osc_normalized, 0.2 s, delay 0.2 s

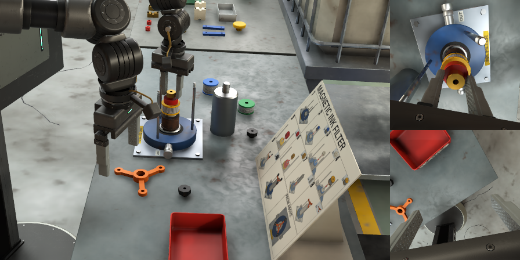R 563 -266 283, 0 0 -100, 0 -100 0, 110. L 452 235 159, 0 0 -100, -100 0 0, 34. Base. Camera 1044 -1108 947, -30 79 -53, 92 39 5

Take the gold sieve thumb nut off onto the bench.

[0.000, 0.000, 0.000, 0.000, 0.000, 0.000, -1.00, 0.000, -0.001, -0.001, 0.000, 0.002, -0.704, 0.39, 0.000, 0.000, 0.000]
